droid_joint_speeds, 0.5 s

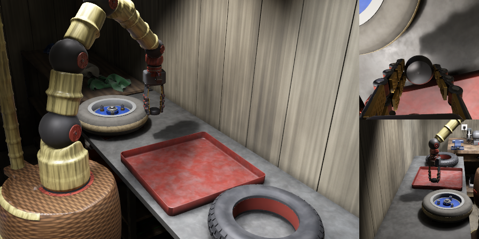R joints -11 17 20 92 0 50 -47, 605 116 155, 0 0 -100, 84 -53 0, 52. Torso joints 250. Base. Camera -600 -960 849, 72 55 -42, 62 -78 3

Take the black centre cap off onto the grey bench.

[0.06, 0.16, 0.14, 0.00, 0.00, -0.30, -0.05, 0.68, 0.000, 0.000, 0.000, 0.000]
